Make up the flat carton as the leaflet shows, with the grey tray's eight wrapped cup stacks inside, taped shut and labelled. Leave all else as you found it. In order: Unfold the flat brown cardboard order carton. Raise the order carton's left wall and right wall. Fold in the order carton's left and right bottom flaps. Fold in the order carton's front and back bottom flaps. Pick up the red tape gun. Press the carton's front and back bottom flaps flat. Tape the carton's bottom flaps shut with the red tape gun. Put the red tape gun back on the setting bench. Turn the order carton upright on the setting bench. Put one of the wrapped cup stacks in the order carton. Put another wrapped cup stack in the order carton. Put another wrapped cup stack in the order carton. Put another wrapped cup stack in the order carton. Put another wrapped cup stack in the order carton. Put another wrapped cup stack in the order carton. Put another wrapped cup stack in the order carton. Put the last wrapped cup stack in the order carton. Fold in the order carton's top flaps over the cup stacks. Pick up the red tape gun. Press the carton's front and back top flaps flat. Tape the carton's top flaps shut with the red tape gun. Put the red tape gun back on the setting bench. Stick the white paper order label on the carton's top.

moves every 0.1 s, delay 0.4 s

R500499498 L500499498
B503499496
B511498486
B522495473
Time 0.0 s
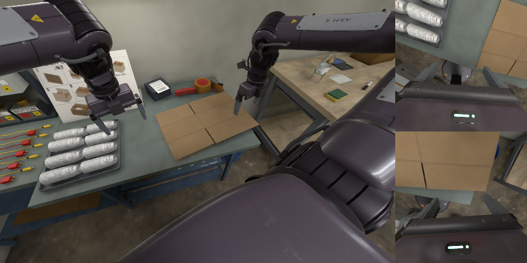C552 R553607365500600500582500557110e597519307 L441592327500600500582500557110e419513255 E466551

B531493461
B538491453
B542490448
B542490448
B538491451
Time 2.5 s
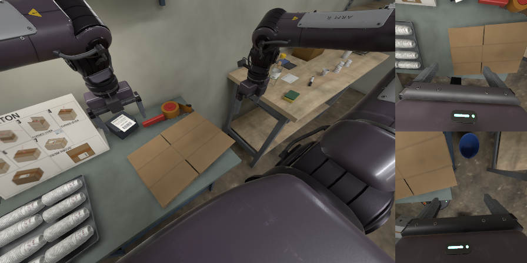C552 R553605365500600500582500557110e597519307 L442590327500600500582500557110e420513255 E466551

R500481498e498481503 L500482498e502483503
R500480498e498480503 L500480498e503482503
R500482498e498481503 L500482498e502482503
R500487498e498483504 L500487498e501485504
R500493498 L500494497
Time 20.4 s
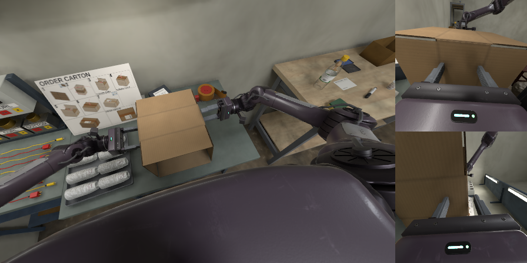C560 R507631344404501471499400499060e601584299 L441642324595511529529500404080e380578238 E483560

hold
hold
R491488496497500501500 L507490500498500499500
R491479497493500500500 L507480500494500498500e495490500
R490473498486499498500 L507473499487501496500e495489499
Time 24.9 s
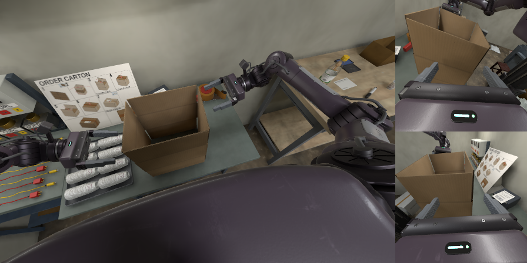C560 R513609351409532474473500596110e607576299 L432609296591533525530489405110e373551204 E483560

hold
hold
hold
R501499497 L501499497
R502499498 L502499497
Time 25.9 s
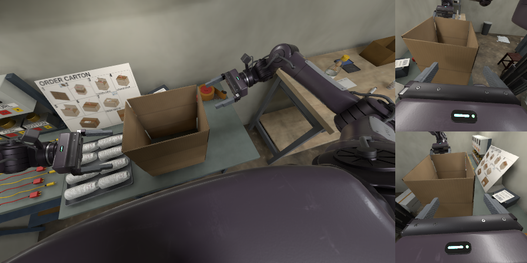C560 R514607351410534474472500596110e607575299 L432607294590534526528500404110e374550200 E483560

R476505490 L524505506
R473506490 L527507507
R475505492 L525506506
R478504493 L522505505
R481504493 L520504504
R483506492 L518506503
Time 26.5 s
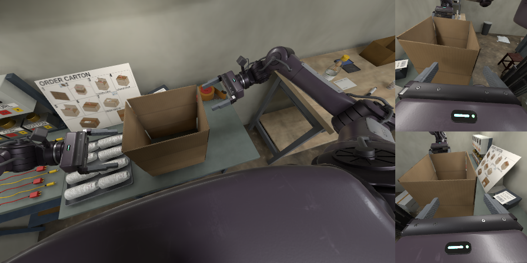C560 R507609348410534474472500596109e605578299 L439609296590534526528500404110e373552204 E483560

R484509493500500500500 L517509503
R486512495 L516512502500500499500e498504516
R486516495500500502500 L515515502500501498500
R488520496499501503500 L512518501499501497500
R491523498499501503507 L509521500499501496507
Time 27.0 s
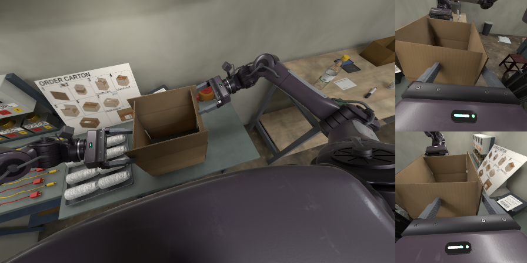C560 R497612345410534473471500596102e601582300 L449612299590534527529500404102e372554209 E483560

R495523502500501504500 L506521496499501495500
R498522506500501505500 L503521492498501494500
R499516505500501506500 L501515494499501493500
R502511501502501506500 L499511495497500494500
R502502497511499506500 L499503498488498494500
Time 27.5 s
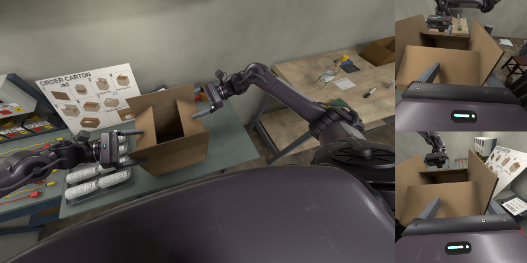C560 R491618345408528471470501595102e596587302 L455619301592528529529503404102e372558216 E483560

R502494495520497507500 L500494500479497494500
R501490494524495507500 L500491502475496494500
R501491495525495506495 L500491503474495493494
R501493496523496506500 L499494504475495494500
R502496496521496505483 L499497504478496495483
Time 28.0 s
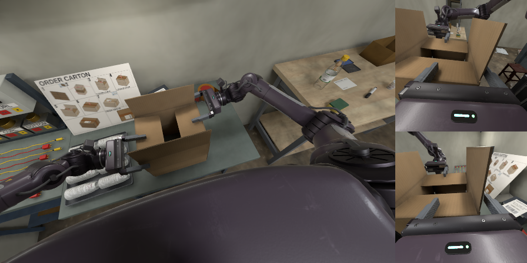C560 R491622345406519472470490595110e596589300 L455622299594518528530491405110e372560217 E483560

R503500495517497504500 L498500504482496495500
R503503495513498503483 L498504503485497496471
R504505493510498503500 L497506504487498497500
R504505492510498503487 L496507506489498498486
R504507490509498502500 L496507507491498498500
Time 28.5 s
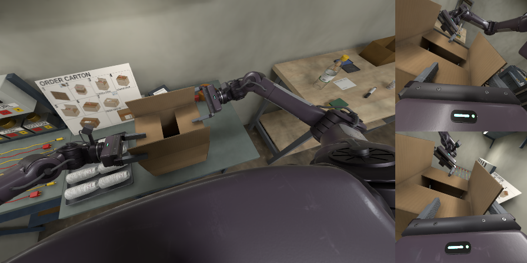C560 R490617343406519472466455583098e599586300 L455617302594519528533457416110e372560217 E483560

R504507492507498502487 L496507505491498498487
R505508491505498501500 L495508506492497499500
R505509492505498500490 L495510506494498499488e500500508
R505510491503498500490 L494510507e500500509
R505510492500499500490 L495509506497498501490e501504504
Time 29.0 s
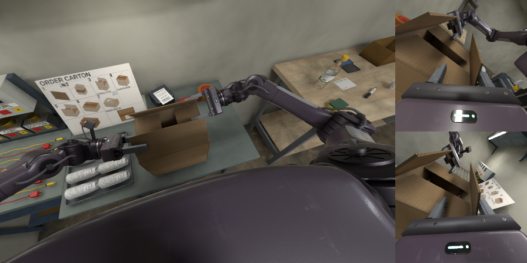C560 R491617340406519473467440573064e602585297 L455617305595518527532442426065e372561220 E483560

R505511491497499498490 L495510506500498502500e501504505
R505510493496500497490 L495510504503499502490
R505511493493500497500 L495510505505500503500
R504510495492501496496 L495510503506500504497
R504511495493501496500 L495511503505500504500
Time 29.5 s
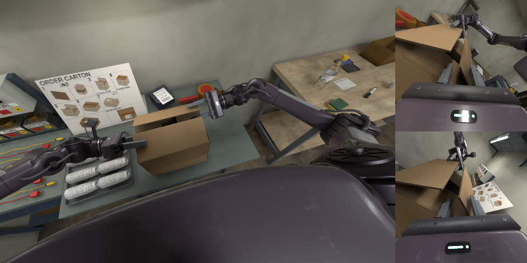C560 R492619338405518473468437571039e604585296 L454619308595518527532438428037e372562223 E483560

R504511495494500496500 L495512503503500504500
L495512503502499505510
R503510497497500496514 L495510502501499506514
R502507499499499496500 L496508500499499506500
R501504501501499496528 L497505498497498505528
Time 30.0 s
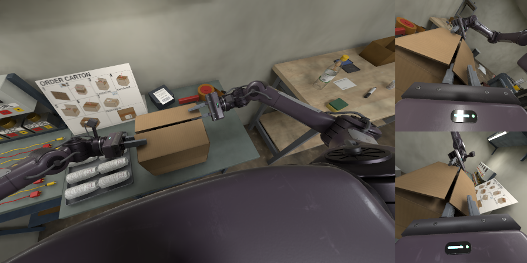C560 R493620337405517473468444576028e604586295 L453620309595515527530445422028e372563225 E483560

R501502503502499497500 L499502495496498504500
R501502502502499498525 L499502495496499504529
R501501503502499498500 L498502496496498503500
R501502503502499498513 L497502496495498501514
R502499505 L496499495
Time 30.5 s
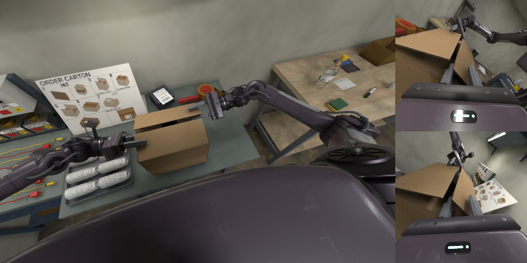C560 R492619338405517473468443575052e603586296 L454619308595516527531444423048e372562223 E483560

R505498503 L493498495
R510494505500500499500 L489495493499499502500
R516493506498500498500 L484494492501500502500
R525492507496501498500 L476493490504500502500
R531492509495501498500 L470492488506501502500
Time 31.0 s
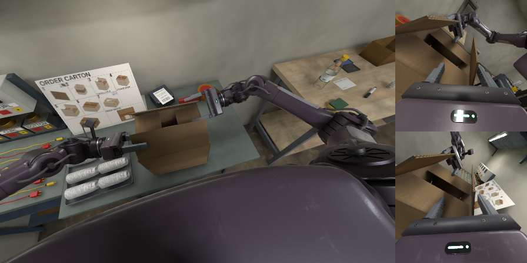C560 R491616339406518472467441574079e603585297 L455616306595518527532442425079e372560219 E483560

R531494508495501498500 L470494487506501502500
R526496507495501499500 L475496490505501502500
R515498504 L486498495
hold
hold
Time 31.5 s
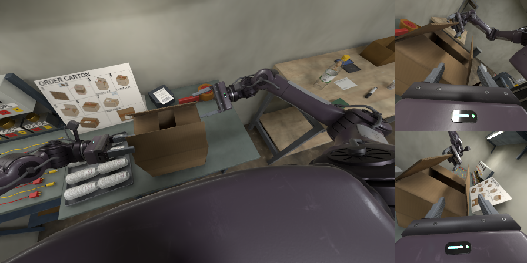C560 R502613343406519472466447578080e607580296 L445613301594519528534447422080e372556211 E483560

hold
hold
hold
hold
R500501499 L500501499
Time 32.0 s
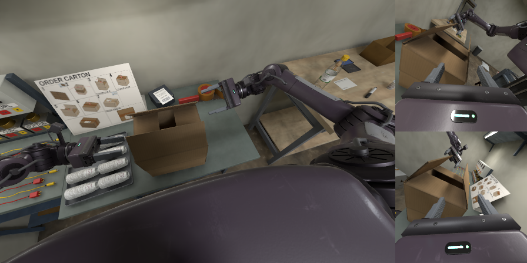C560 R508612345406519472466451580080e608578295 L438612299594519528534451420080e372554207 E483560

hold
hold
hold
hold
R514505506499506495480 L496491504505503507530
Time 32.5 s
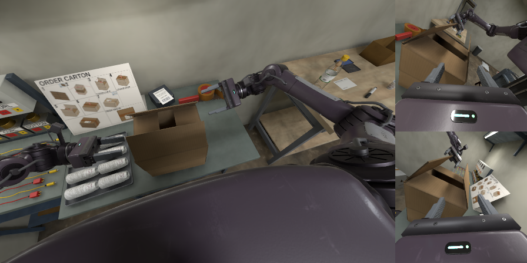C560 R508612345406519472466451580080e608578296 L438612299594519528534451420080e372554208 E483560

R529512515499514489500 L491482509511507515500
R543517522498520485500 L487474514515510521500
R551520526498523482500 L485469516517512525528
R553522527498525480500 L488469518516510526500
R550525526498525480500 L497473518512506525500
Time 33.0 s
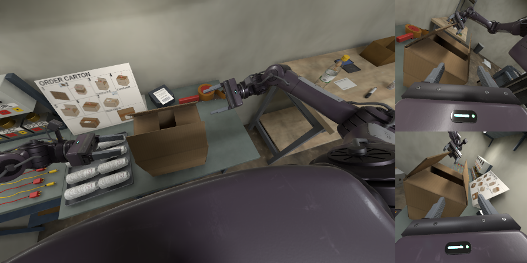C560 R515615349405527482471454584080e613575291 L436608301593527525534461415080e373553208 E483560

R544530524498525481500 L518483517504495522500
R538535522498524481500 L538492515498484518500e501493514
R535538520498524481500 L550496513494477515500e499490525
R534538518498523482500 L552497512493476513500
R529534515498520485500 L545498511494479511500
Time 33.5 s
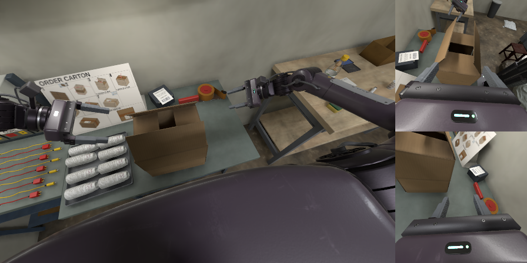C560 R541628364422559521498464593060e622561281 L434594311574562525534497406108e371548216 E483560

R521526511499515488500 L534498509495483509500
R511513505500508493500 L518499504498490505500
R502502500500503497500
hold
hold
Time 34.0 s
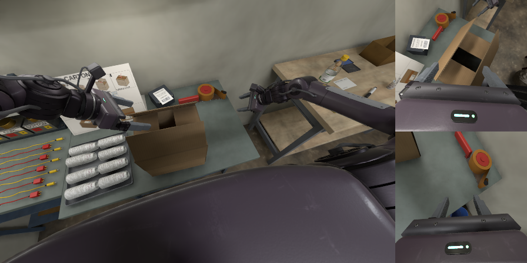C560 R557647374455579542523464591060e620565281 L458593318544580541568500427108e373542238 E483560

hold
hold
R501501500 L501500501
R500500500 L500500501499500500500
hold
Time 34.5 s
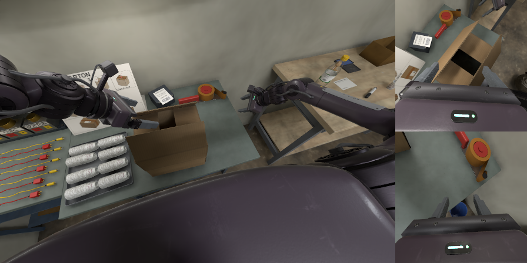C560 R558648374459580544524464590060e621566282 L459593318542581542570501429108e375542240 E483560

hold
hold
L499499498 B500498503
B500494513
B499487527
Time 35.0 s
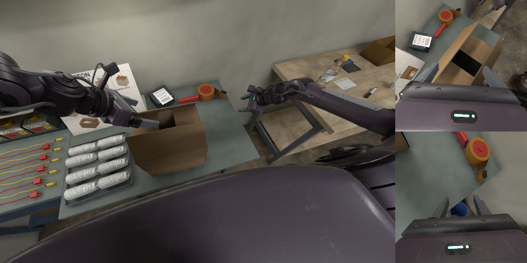C560 R558648374459580543524464590060e620566281 L459593318542581541570500429108e375542241 E483560

B499480540
B499475552
R502500499 B499471561
B499467568
B500465571
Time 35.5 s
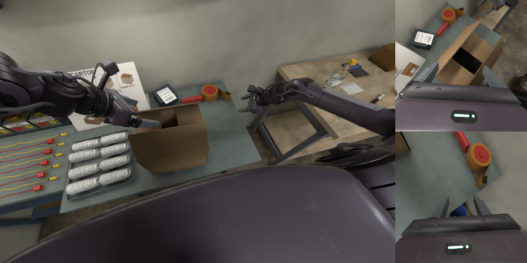C560 R559648375459580543524464590060e621566282 L460593318542581541570500429108e376542241 E483560

B500465572
B500467570
B500469566
B500472559
B499477549
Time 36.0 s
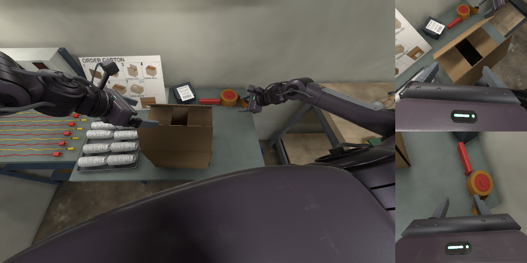C560 R558648375459580543524464590060e620567282 L459593319542581541570500429108e374542241 E483560

B499482537
B499489523
B500495510
hold
hold
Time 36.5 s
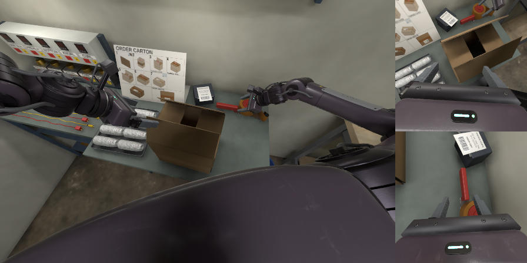C560 R558648374459580543524464590060e620567281 L459593318542581541570500429108e374542240 E483560

hold
hold
hold
R504508506493501500500
R506517513486501500500
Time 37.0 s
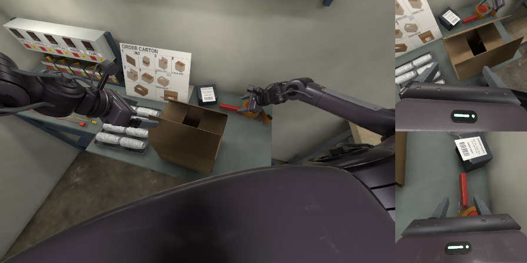C560 R558648374459580543524464590060e621566282 L459593318542581541570500429108e375542241 E483560

R503520516484501500500
R503520515483501499500
R504518513484500499500
R504516511485500500500
R503509506490501500500
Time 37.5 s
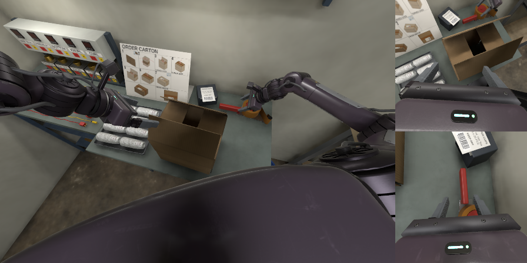C560 R560655380459586530526479594060e612577290 L459593319542581541570500429108e374542241 E483560

hold
R502499498
R502499498500500499500
hold
hold
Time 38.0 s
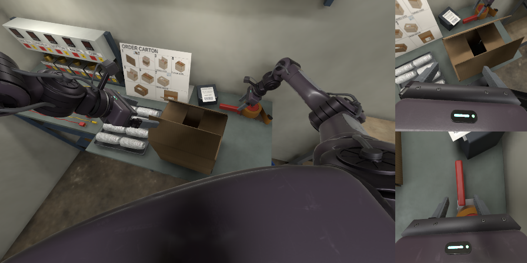C560 R562662384459590511526500597060e596580305 L459593318542581541570500429108e375542240 E483560

hold
hold
R499498498
R498497497
hold
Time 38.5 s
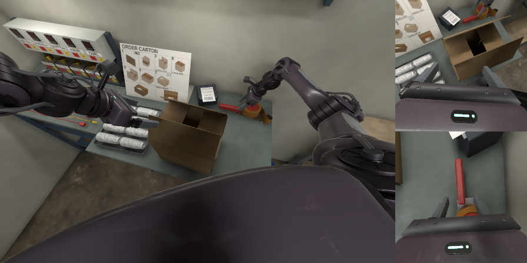C560 R562662385460591511526500597060e595580306 L459593318542581541570500429108e375542240 E483560

R499499497
hold
hold
R495508500
R490519502501500500485
